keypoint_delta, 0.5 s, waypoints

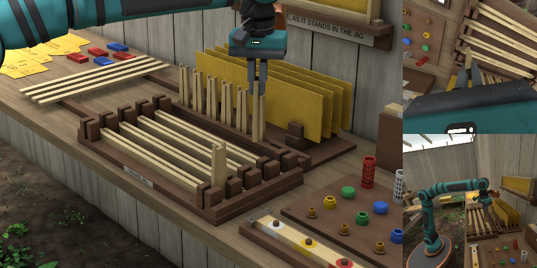R 105 509 1288, 0 100 1, -97 0 25, 9. Base. Camera 1550, -1 43 90, 100 2 0

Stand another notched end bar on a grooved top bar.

R460515420487499490517500506 B500500500
